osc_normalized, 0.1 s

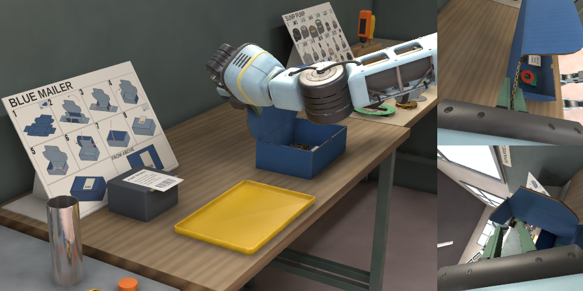R 536 -73 965, 41 87 29, 59 -1 -81, 29. L 594 187 943, 0 -72 -70, -100 -1 0, 2. Base. Camera -187 1601 1436, 50 -79 -34, -85 -53 0

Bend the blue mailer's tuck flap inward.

[0.028, -0.073, 0.013, -0.211, -0.142, 0.108, 0.10, 0.000, 0.000, 0.000, 0.000, 0.000, 0.000, 1.00, 0.000, 0.000, 0.000]
